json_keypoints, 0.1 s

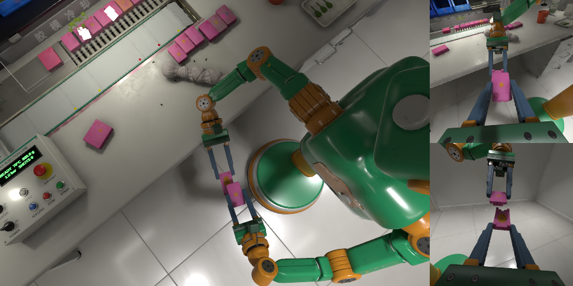R 299 -198 61, 39 86 -32, 91 -41 1, 37. L 318 -122 113, -30 -75 -58, -93 37 0, 39. Camera 354 -160 1004, -10 -14 -99, -77 64 -1
{"right": {"points": [251.8, -301.7, 100.1, 272.7, -186.6, 60.9, 324.8, -210.1, 61.4]}, "left": {"points": [354.2, -31.8, 183.1, 290.6, -111.1, 112.9, 345.4, -133.2, 113.0]}}

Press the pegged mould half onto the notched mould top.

{"right": {"points": [249.3, -300.4, 99.9, 268.2, -185.8, 60.4, 315.6, -204.7, 61.1]}, "left": {"points": [353.5, -35.0, 181.2, 294.9, -116.9, 111.4, 340.8, -135.1, 111.7]}}
